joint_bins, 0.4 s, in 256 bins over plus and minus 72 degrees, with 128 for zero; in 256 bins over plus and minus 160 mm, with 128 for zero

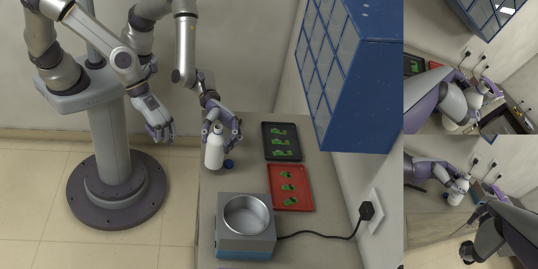R joints -16 29 104 -62 26 56, 605 -153 109, 0 -1 -100, 100 9 0, 30, tips 17 16 136, 26 87 138, 5 37 99, -11 31 88. L joints -22 53 89 7 -35 59, 731 -45 122, 49 -85 -22, -87 -50 2, 46, tips 17 -20 137, 25 -81 138, 6 -85 137, -15 -84 134. Camera 1283 -655 952, -51 50 -70, 67 74 5

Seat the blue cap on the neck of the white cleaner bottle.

120 145 98 146 140 108 71 128 128 128 128 128 128 128 128 128 128 128 128 138 113 160 103 113 142 75 128 128 128 128 128 128 128 128 128 128 128 128
